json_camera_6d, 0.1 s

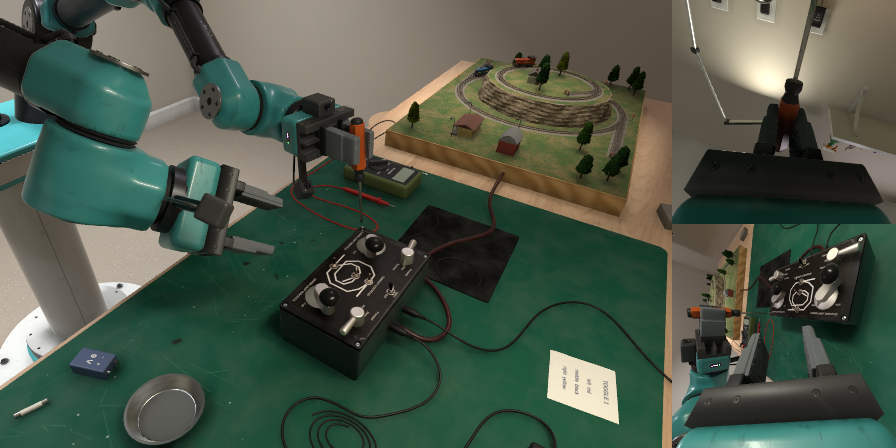R -86 2 523, 79 25 56, -16 97 -20, 44. L 29 -104 601, 72 39 -58, 70 -41 59, 17. Camera 465, 4 -80 -60
{"right": {"position": [-0.086, 0.002, 0.523], "rotation": [0.593, -0.072, -0.802, -0.158, 0.966, -0.203], "gripper": 0.044}, "left": {"position": [0.029, -0.104, 0.601], "rotation": [0.003, 0.825, 0.566, 0.699, -0.406, 0.589], "gripper": 0.017}}

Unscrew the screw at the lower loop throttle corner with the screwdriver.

{"right": {"position": [-0.086, 0.002, 0.522], "rotation": [0.591, -0.072, -0.803, -0.157, 0.967, -0.202], "gripper": 0.044}, "left": {"position": [0.029, -0.103, 0.599], "rotation": [0.026, 0.815, 0.579, 0.813, -0.354, 0.461], "gripper": 0.000}}
